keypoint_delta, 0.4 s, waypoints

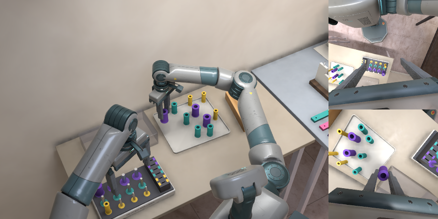R -57 1387 1250, 0 100 1, -60 1 -80, 36. L -144 1062 704, 0 100 0, -65 0 -76, 128. Base. Camera 1550, -3 74 68, 100 4 0

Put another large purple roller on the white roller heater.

R405498372476501470522500525 L500500500 B500500500
